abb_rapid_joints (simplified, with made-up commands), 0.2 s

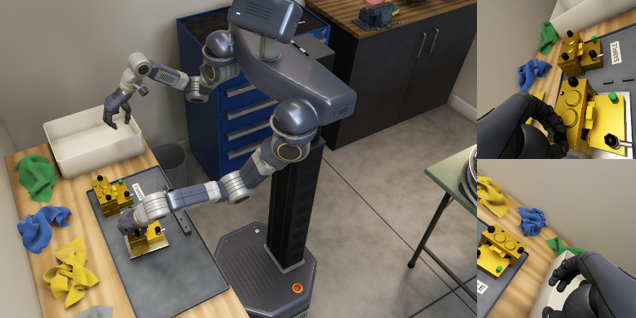R joints 82 44 -58 115 47 -92 3, 430 -367 237, 0 0 -100, 100 0 0, 29, tips 15 25 124, 24 69 125, 6 68 125, -10 40 66, -21 39 59. L joints -40 35 44 83 7 -89 -57, 525 36 115, 0 1 -100, -57 82 1, 9, tips 16 -34 124, 24 -58 125, 6 -59 125, -10 -42 56, -22 -41 52. Torso joints 646. Base. Camera 638 915 1272, -34 -62 -71, -88 48 0
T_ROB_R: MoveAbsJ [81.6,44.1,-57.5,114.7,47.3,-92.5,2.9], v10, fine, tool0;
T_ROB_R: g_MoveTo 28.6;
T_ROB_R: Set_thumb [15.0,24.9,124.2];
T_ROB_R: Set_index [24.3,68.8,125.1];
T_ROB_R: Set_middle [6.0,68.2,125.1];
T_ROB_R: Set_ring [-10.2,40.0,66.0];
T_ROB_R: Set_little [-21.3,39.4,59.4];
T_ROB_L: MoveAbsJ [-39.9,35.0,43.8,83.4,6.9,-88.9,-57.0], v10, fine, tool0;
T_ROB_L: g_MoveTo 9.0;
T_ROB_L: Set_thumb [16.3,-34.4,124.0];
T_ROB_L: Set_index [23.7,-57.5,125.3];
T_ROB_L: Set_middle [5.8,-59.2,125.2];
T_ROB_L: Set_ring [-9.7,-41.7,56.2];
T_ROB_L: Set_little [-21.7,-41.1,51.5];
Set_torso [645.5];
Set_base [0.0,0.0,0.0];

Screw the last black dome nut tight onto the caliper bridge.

T_ROB_R: MoveAbsJ [81.6,44.2,-57.4,114.6,47.4,-92.5,2.9], v10, fine, tool0;
T_ROB_R: g_MoveTo 29.0;
T_ROB_R: Set_thumb [15.5,24.1,124.0];
T_ROB_R: Set_index [24.2,69.4,124.6];
T_ROB_R: Set_middle [6.0,68.9,125.1];
T_ROB_R: Set_ring [-10.3,39.9,66.1];
T_ROB_R: Set_little [-20.9,39.4,59.4];
T_ROB_L: MoveAbsJ [-28.8,42.6,37.3,69.1,12.8,-101.1,-81.6], v300, fine, tool0;
T_ROB_L: g_MoveTo 0.0;
T_ROB_L: Set_thumb [15.0,-50.3,118.2];
T_ROB_L: Set_index [22.4,-51.4,123.1];
T_ROB_L: Set_middle [5.6,-51.3,121.9];
T_ROB_L: Set_ring [-10.6,-42.4,55.6];
T_ROB_L: Set_little [-21.6,-41.7,50.9];
Set_base [0.1,0.0,0.0];
